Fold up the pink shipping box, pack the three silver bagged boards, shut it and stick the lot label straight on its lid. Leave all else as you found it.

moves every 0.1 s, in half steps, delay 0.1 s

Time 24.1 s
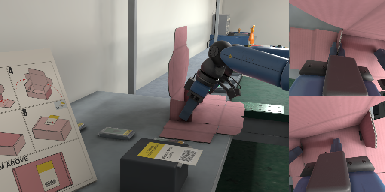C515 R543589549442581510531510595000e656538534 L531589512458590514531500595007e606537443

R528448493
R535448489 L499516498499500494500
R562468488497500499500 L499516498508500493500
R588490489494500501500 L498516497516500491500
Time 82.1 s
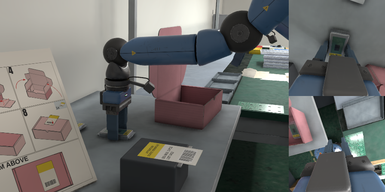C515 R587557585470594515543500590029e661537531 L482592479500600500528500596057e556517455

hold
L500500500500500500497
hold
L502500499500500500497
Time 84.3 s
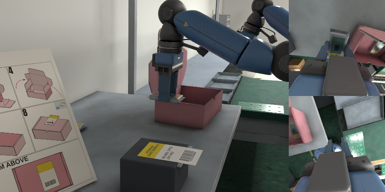C515 R587557585470594515543500590029e661537531 L519566490498600501539500592051e586533452

L545500592498504497500
L544500590500506496500
L545504587501506497500
L540512579500504500500
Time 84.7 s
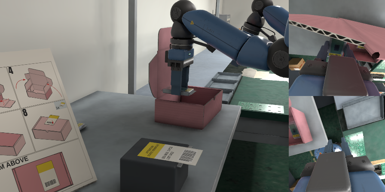C515 R587557585470594515543500590029e661537531 L529567511500600500542500591051e586531460

L530536557500504500500
L518560536
L507582517
L502590503
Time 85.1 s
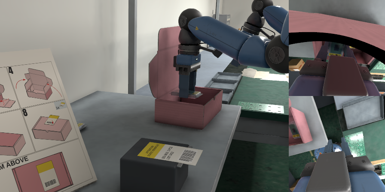C515 R587557585469594515543500590029e661537531 L535577522500600499544501590051e587530463

L499574498
L499548498
L499522498
hold
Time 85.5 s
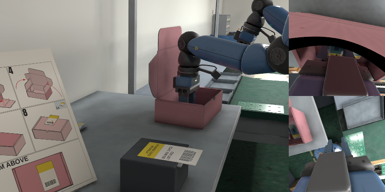C515 R587557585470594515543500590029e661537531 L535591522500600500544500590051e588531463

hold
L502502499500500500490
L502502499500500500490
L502500499500500500490
hold
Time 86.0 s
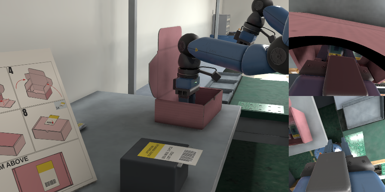C515 R587557585470594515543500590029e661537531 L535591522500600500544500590051e588531463

hold
hold
L500500500500500500510
L500500500500500500508
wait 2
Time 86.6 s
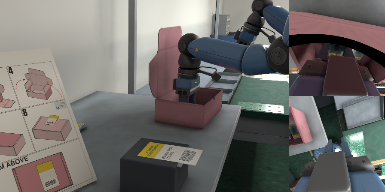C515 R587557585469594515543500590029e661538531 L535591522500600500544500590055e588531463

hold
hold
L499476498
L500434500
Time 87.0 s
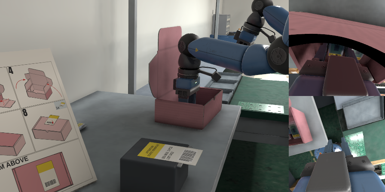C515 R587557585470594515543500590029e661538531 L535591522500600500544500590059e588531463

L498408497
L493406488
L483418470502500503505
L471438448505498509500
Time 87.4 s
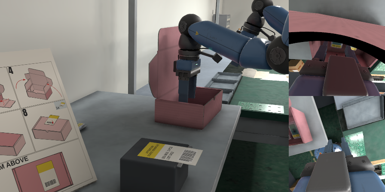C515 R587557585469594515543500590029e661537531 L534571520499600500544500590059e587530462

L461454428505496513509
L455464413506496515500
L452470410506498515504
L452470410504498516500
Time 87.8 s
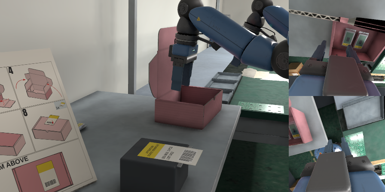C515 R587557585469594515543500590029e661537531 L525562503489599505542500591072e589533453

L449470414504496516504
L447472418506496515500
L442474429506496515503
L434480448504496516500
